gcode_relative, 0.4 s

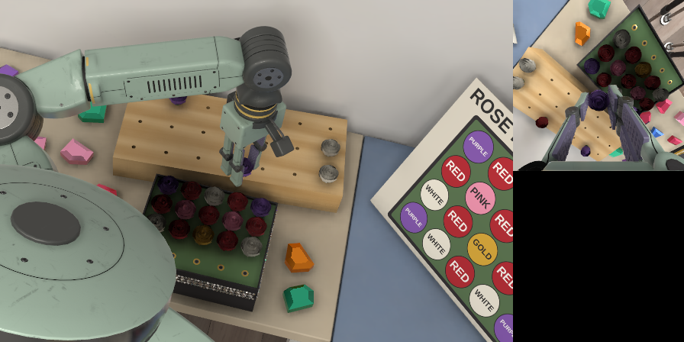R 633 46 167, 1 0 -100, -94 34 0, 31. Base. Camera -137 -300 1261, 56 23 -79, 54 -83 13

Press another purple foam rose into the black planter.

G91 G1 X-64.4 Y-52.4 Z-0.8 A-0.1 B-0.1 C-1.6 S23.1
